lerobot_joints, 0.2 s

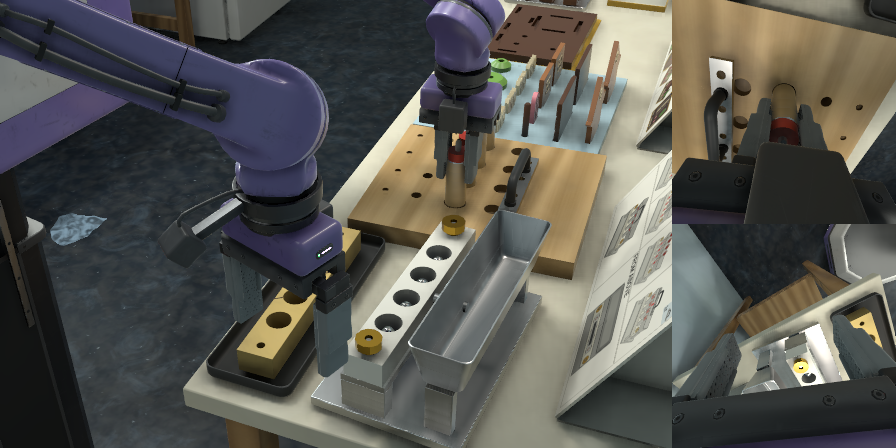R joints 132 11 40 92 119 69 128, 518 -74 195, 0 0 -100, -99 16 0, 94. L joints 146 53 0 110 99 54 110, 435 408 80, 0 0 -100, -98 -21 0, 27. Torso joints 817. Base. Camera 901 -550 724, -47 68 -57, 83 55 -3
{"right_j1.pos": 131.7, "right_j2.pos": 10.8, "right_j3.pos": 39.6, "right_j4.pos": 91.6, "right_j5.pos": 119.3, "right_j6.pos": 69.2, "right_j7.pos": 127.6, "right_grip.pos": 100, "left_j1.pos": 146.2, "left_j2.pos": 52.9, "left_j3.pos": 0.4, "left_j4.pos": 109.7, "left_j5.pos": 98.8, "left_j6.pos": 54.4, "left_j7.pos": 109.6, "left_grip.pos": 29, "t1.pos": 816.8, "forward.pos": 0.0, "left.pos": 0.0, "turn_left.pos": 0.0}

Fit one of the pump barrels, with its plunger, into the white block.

{"right_j1.pos": 131.7, "right_j2.pos": 10.9, "right_j3.pos": 39.5, "right_j4.pos": 91.7, "right_j5.pos": 119.3, "right_j6.pos": 69.0, "right_j7.pos": 127.6, "right_grip.pos": 100, "left_j1.pos": 152.0, "left_j2.pos": 50.6, "left_j3.pos": 1.3, "left_j4.pos": 112.1, "left_j5.pos": 100.7, "left_j6.pos": 59.7, "left_j7.pos": 108.5, "left_grip.pos": 0, "t1.pos": 816.9, "forward.pos": 0.0, "left.pos": 0.0, "turn_left.pos": 0.0}
